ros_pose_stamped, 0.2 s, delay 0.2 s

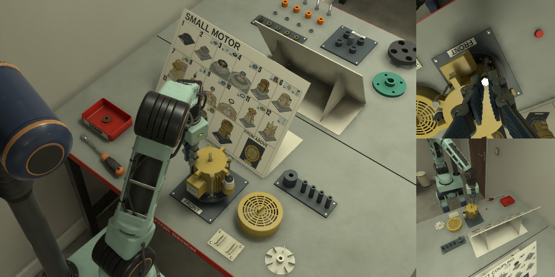R 418 178 180, 0 0 -100, 14 99 0, 9. Base. Camera -235 -498 1458, 45 42 -78, 69 -72 1
pose: {position: {x: 0.4181, y: 0.1775, z: 0.1796}, orientation: {x: -0.069, y: -0.998, z: 0.002, w: 0.000}}
gripper: {position: 0.0094}
base: {forward: 0.0000, left: 0.0000, turn_left: 0.000}

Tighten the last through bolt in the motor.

pose: {position: {x: 0.4185, y: 0.1782, z: 0.1797}, orientation: {x: -0.123, y: -0.992, z: 0.002, w: 0.001}}
gripper: {position: 0.0000}
